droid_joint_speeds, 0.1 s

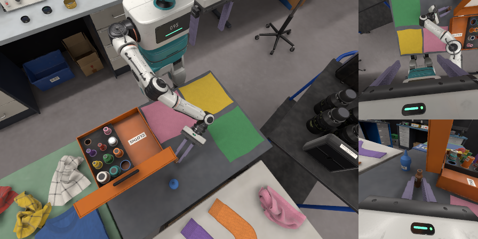R joints 82 3 -124 48 -129 99 129, 628 -304 886, 27 -89 -37, -96 -29 0, 24. L joints 151 -5 -113 45 -27 115 -128, 373 -9 1338, 0 0 -100, 0 -100 0, 128. Torso joints 363. Base. Camera 758 -439 1849, -29 26 -92, 58 81 5

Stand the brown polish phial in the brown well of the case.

[0.20, 0.23, -0.04, 1.01, -0.12, 0.16, 0.36, 0.84, 0.00, 0.00, 0.00, -0.01, 0.00, 0.00, 0.00, 0.00, 0.000, 0.000, 0.000, 0.00]
